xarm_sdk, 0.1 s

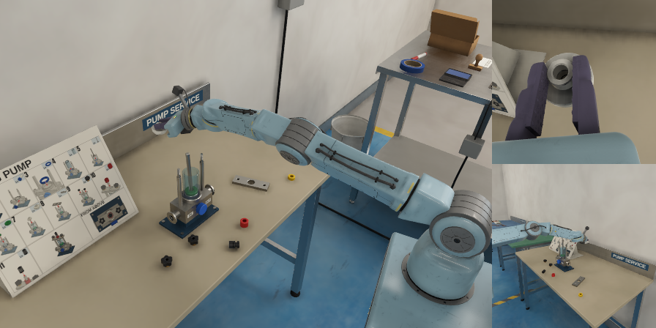R 938 -153 1017, 93 11 -35, 12 -99 -1, 22. Base. Camera 219 840 1752, 32 -74 -59, -90 -43 5
arm.set_servo_cartesian([938.5, -152.8, 1016.9, -178.5, -69.7, 5.4])
arm.set_gripper_position(263)
base.move(0.0, 0.0, 0.0)

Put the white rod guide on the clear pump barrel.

arm.set_servo_cartesian([923.4, -140.5, 1030.1, -178.6, -69.7, 4.4])
arm.set_gripper_position(159)
base.move(-0.1, -0.1, 0.0)
